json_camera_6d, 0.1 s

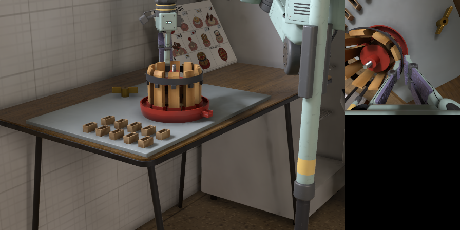R -19 -181 1841, 1 96 28, -23 -27 93, 7. Camera 554, -1 -95 -30
{"arm": {"position": [-0.019, -0.181, 1.841], "rotation": [-0.973, 0.078, -0.217, -0.230, -0.271, 0.935], "gripper": 0.007}}

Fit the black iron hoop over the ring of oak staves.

{"arm": {"position": [-0.024, -0.223, 1.831], "rotation": [-0.975, 0.075, -0.209, -0.222, -0.272, 0.936], "gripper": 0.044}}
